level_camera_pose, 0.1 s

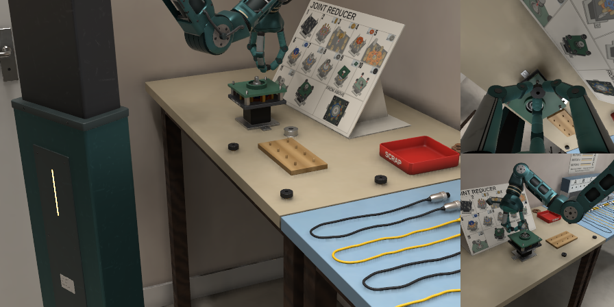R 79 489 1807, 0 100 0, 67 0 -74, 20, tips 0 -17 152, 16 9 152, -16 9 152. Base. Camera 1477, -1 38 93, 100 3 0
R520622702500600500567500426020t500500500i500500500m500500500 B500500500

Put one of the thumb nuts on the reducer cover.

R520625702500600500567500426005t500507497i490495495m509494495
